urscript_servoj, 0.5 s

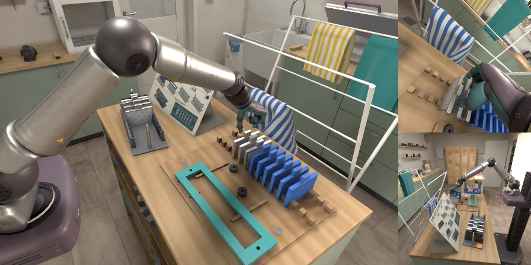R joints 8 51 26 72 -42 27 29, 733 93 133, 0 0 -100, 100 10 0, 30, tips 15 16 124, 15 77 125, 6 44 74, -10 41 66, -22 39 59. Torso joints 792. Base. Camera 257 -480 639, 35 72 -59, 90 -44 0
servoj([0.1471, 0.8916, 0.4594, 1.2597, -0.7402, 0.4747, 0.5103])
rq_move(176)
set_thumb([0.015, 0.016, 0.124])
set_index([0.015, 0.077, 0.125])
set_middle([0.006, 0.044, 0.074])
set_ring([-0.010, 0.041, 0.066])
set_little([-0.022, 0.039, 0.059])
set_torso([0.792])
set_base([0.000, 0.000, 0.0000])

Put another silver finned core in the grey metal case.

servoj([0.1460, 0.9037, 0.4548, 1.2608, -0.7460, 0.4605, 0.5076])
rq_move(190)
set_thumb([0.015, 0.021, 0.124])
set_index([0.015, 0.072, 0.125])
set_middle([0.006, 0.044, 0.073])
set_little([-0.021, 0.039, 0.059])
